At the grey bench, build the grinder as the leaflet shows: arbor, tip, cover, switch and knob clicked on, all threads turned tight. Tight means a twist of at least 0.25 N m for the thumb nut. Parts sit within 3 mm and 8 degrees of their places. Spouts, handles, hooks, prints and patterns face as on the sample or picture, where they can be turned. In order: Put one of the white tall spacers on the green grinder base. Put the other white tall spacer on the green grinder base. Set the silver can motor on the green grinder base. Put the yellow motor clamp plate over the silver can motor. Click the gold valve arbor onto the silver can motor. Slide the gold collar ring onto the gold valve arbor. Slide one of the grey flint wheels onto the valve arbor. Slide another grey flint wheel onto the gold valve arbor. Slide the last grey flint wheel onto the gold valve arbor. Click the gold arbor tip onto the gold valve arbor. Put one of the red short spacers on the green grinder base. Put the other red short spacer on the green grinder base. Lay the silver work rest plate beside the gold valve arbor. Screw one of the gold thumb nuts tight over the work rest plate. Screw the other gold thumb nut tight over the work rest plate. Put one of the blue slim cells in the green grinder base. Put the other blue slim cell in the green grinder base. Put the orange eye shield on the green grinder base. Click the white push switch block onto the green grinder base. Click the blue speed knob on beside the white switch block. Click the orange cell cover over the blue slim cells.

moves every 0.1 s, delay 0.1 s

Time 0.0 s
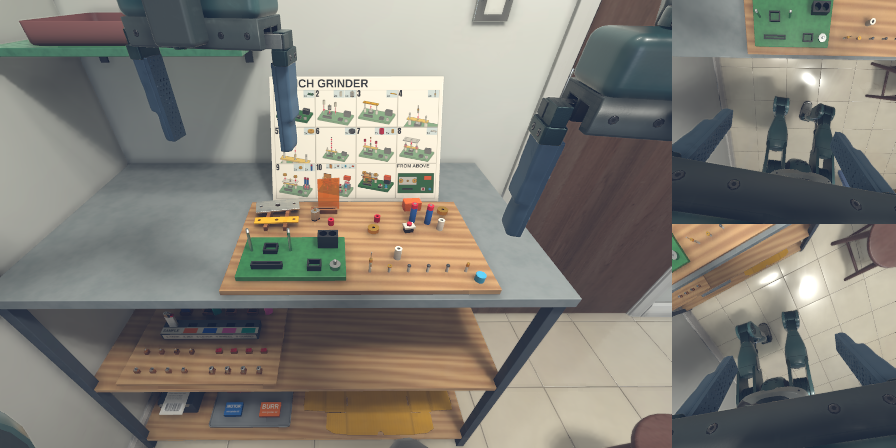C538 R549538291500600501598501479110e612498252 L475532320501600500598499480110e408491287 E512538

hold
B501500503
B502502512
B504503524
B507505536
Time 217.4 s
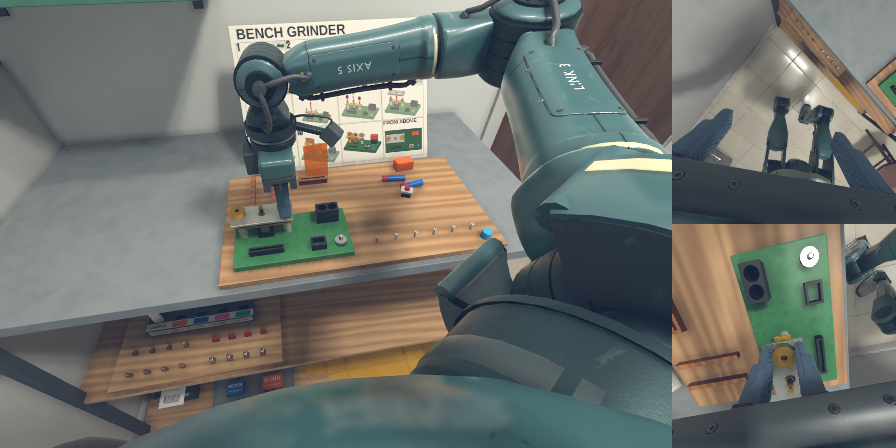C546 R478591345500600501510501400025e552526343 L410529264501600500576499565110e395488191 E460546

R499501499500555500500
R499500499500556500500
R499500499500555500500e499497500
R499500499500555500500
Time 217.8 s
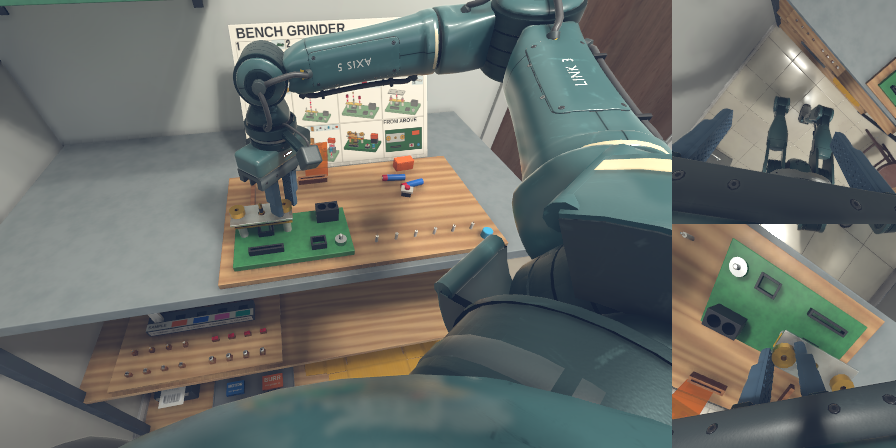C546 R478590345500600501434500425025e552524343 L410528264501600500576499565110e395488191 E460546

R499500500500556500500
R499500500500556500500e499495499
R499500499500555500500
R500500499500555500500
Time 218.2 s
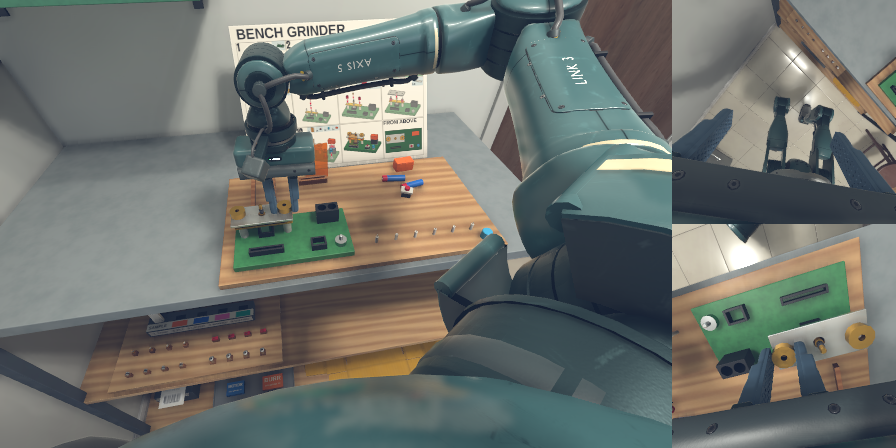C546 R478591345500600501400500498025e552523343 L410529264501600500576499565110e395488191 E460546

R500500499500555500500
R500500499500555500500e498495499
R500500499500555500500
R500500499500552500500
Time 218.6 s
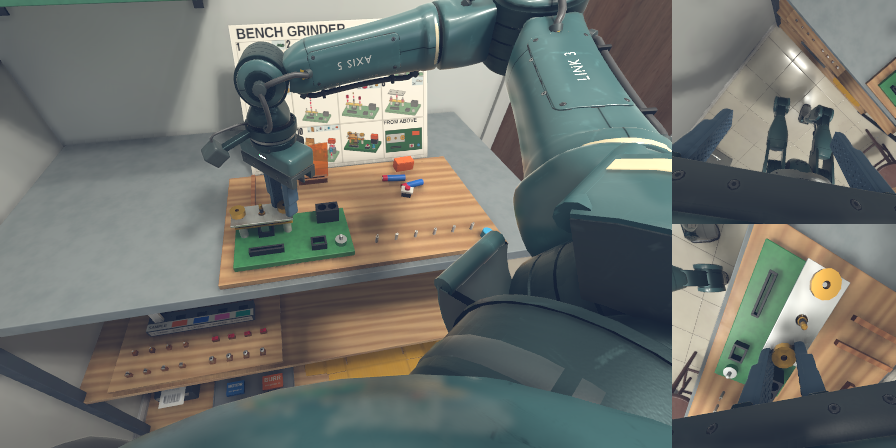C546 R478591345500600501430499572025e552522342 L410529264501600500576499565110e395488191 E460546

R500500499499533500500
hold
hold
hold
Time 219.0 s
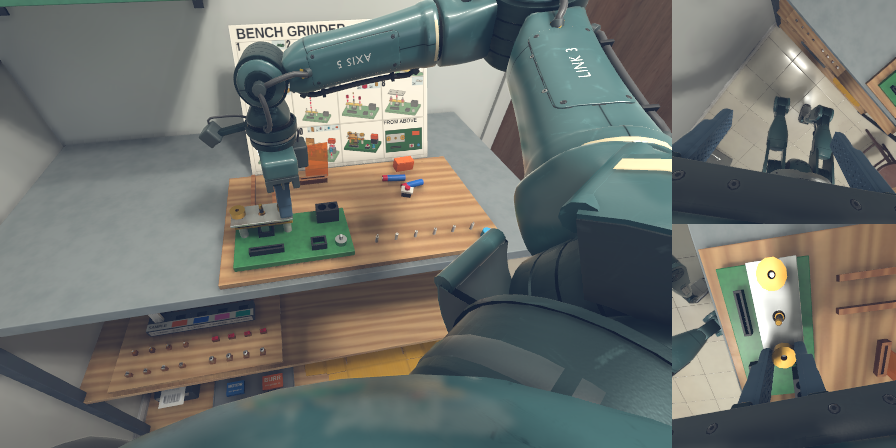C546 R478591345500600501473499596025e552521342 L410529264501600500576499565110e395488191 E460546

R500500499500500500510
R500500499500500500509
hold
hold
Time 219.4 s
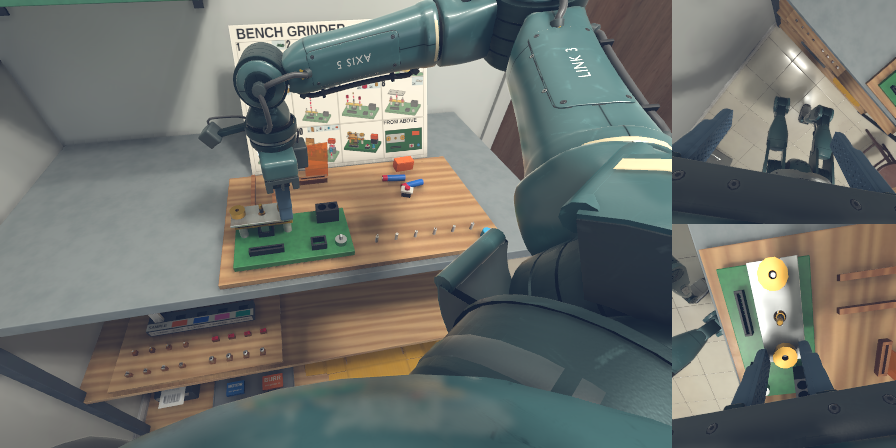C546 R478591345500600501473499596034e552521342 L410529264501600501576499565110e395488191 E460546

R500500501499496500500
R500500500499488500500
R500500500500474500500e499499500
R500500500500459500500
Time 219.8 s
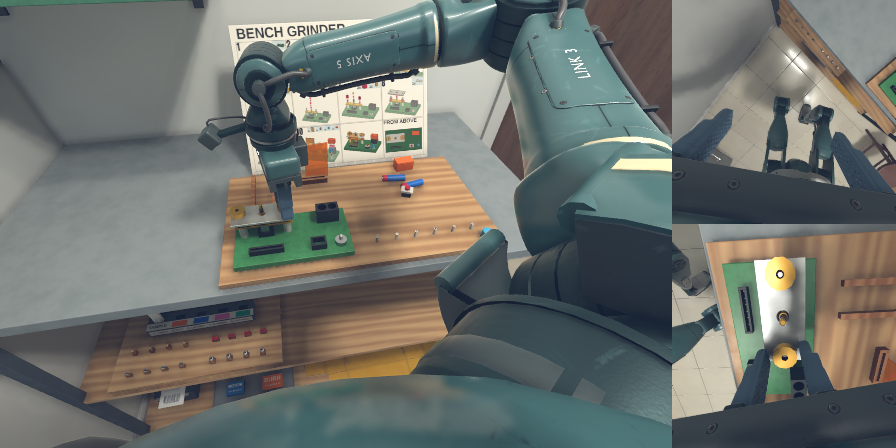C546 R478591345500600500461500592034e552521342 L410529264501600500576499565110e395488191 E460546

R500500500500449500500
R500501500500445500500
R500500500500444501500e501502500
R500500500500444501500
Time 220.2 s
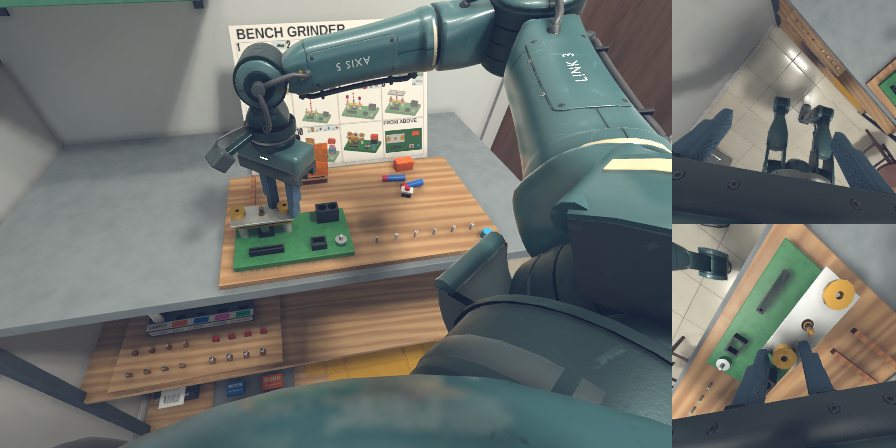C546 R477591345500600500408500540034e552523343 L410529264501600500576499565110e395488191 E460546

R500500500501445500500
R500500501501445500500
R500500501500445500500e500500500
R500500500500445500500
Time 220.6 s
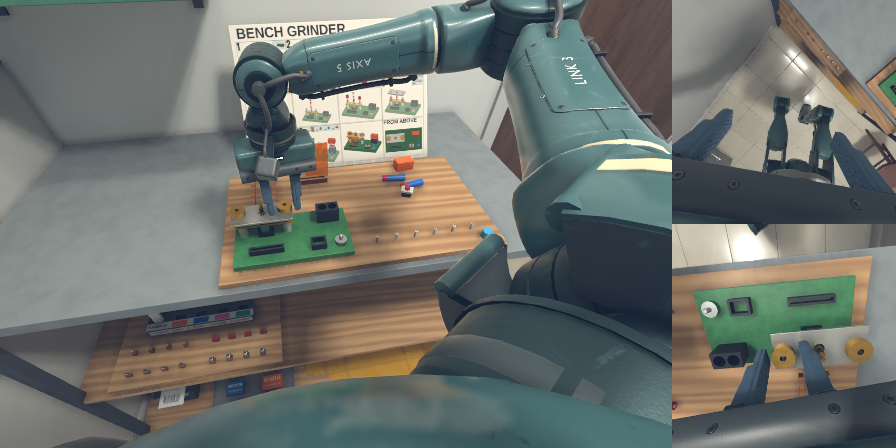C546 R477591345500600501408500460034e552524343 L410529264501600501576499565110e395488191 E460546

R500500500500445500500
R500500500500445500500
R500500500500445500500
R500500500500445500500e500500500
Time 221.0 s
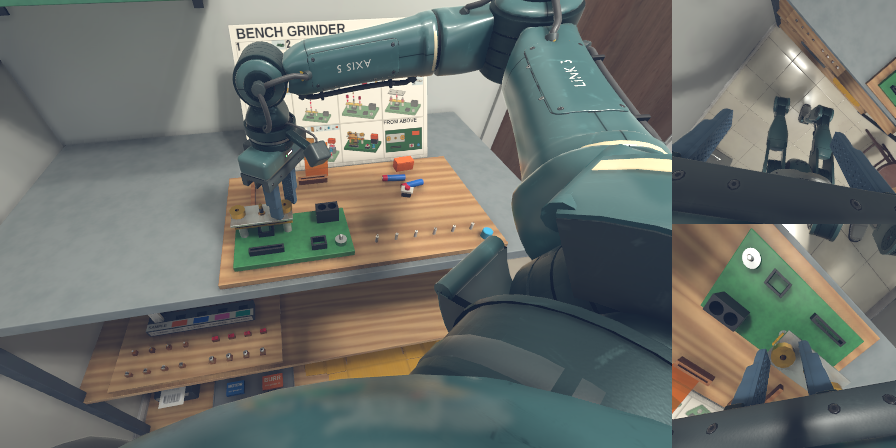C546 R477591345500600501467501405034e552525343 L410529264501600501576499565110e395488191 E460546

R500500500500445500500
R500500500500444500500
R500500500500444500500
R500500500500445500500
